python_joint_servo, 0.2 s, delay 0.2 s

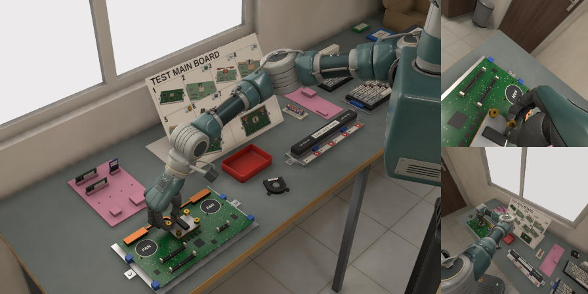R joints 70 11 -91 73 68 -48 8, 573 140 850, -5 -7 -100, 54 84 -9, 7, tips 15 36 124, 24 57 125, 6 58 125, -10 40 60, -21 39 54. Torso joints 732. Base. Camera 189 948 1802, 23 -75 -63, -96 -29 0
arm.servo_j([1.222, 0.198, -1.583, 1.268, 1.192, -0.837, 0.134])
arm.gripper.move(0.007)
arm.move_thumb(0.015, 0.036, 0.124)
arm.move_index(0.024, 0.057, 0.125)
arm.move_middle(0.006, 0.058, 0.125)
arm.move_ring(-0.010, 0.040, 0.060)
arm.move_little(-0.021, 0.039, 0.054)
torso.move(0.732)
base.move(0.000, 0.000, 0.000)

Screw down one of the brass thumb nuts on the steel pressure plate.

arm.servo_j([1.093, 0.121, -1.452, 1.357, 0.589, -1.249, 1.117])
arm.gripper.move(0.000)
arm.move_thumb(0.016, 0.044, 0.121)
arm.move_index(0.022, 0.052, 0.123)
arm.move_middle(0.006, 0.054, 0.123)
arm.move_ring(-0.010, 0.041, 0.057)
arm.move_little(-0.021, 0.040, 0.052)
